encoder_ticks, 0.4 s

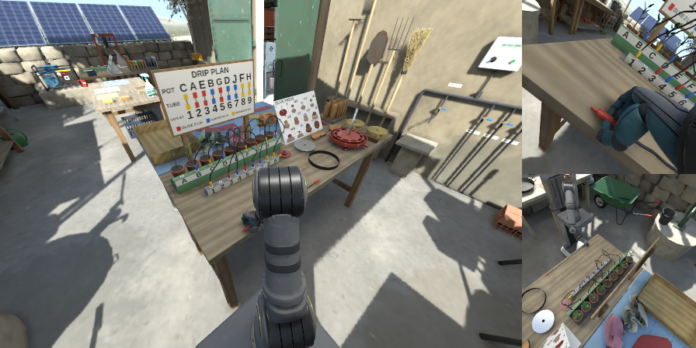R joints 28 21 -12 131 87 35 -113, 397 -137 837, 0 21 -98, 100 2 0, 3, tips 14 27 90, 15 49 91, 5 36 62. Torso joints 523. Base. Head -39 39. Camera 6 105 1507, 60 -48 -63, -63 -78 0
2371,2292,1917,3540,3033,2448,762,3,14,27,90,15,49,91,5,36,62,523,0,0,2048,1608,2495

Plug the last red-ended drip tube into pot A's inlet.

2367,2279,1915,3542,3018,2444,772,0,16,34,87,17,42,88,5,36,57,523,0,0,2048,1608,2495
